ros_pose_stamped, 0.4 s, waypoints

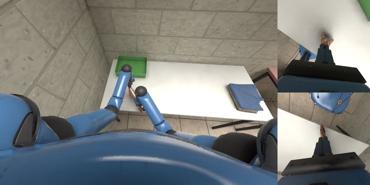R 383 16 188, -1 0 -100, -55 84 1, 5. L 555 130 189, 0 0 -100, 55 -84 0, 4. Base. Head 5 62. Camera 97 3 944, 47 4 -88, 9 -100 0
right_pose: {position: {x: 0.3832, y: 0.0161, z: 0.1879}, orientation: {x: 0.286, y: -0.958, z: -0.002, w: 0.002}}
right_gripper: {position: 0.0048}
left_pose: {position: {x: 0.5550, y: 0.1298, z: 0.1895}, orientation: {x: -0.958, y: -0.287, z: 0.000, w: 0.001}}
left_gripper: {position: 0.0042}
base: {forward: 0.0000, left: 0.0000, turn_left: 0.000}
head: {pan: 0.086, tilt: 1.082}

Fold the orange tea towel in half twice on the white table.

right_pose: {position: {x: 0.3818, y: 0.0177, z: 0.1885}, orientation: {x: 0.286, y: -0.958, z: -0.001, w: 0.002}}
right_gripper: {position: 0.0061}
left_pose: {position: {x: 0.5535, y: 0.1316, z: 0.1902}, orientation: {x: -0.958, y: -0.287, z: -0.001, w: 0.000}}
left_gripper: {position: 0.0044}
base: {forward: -0.0003, left: 0.0004, turn_left: 0.000}
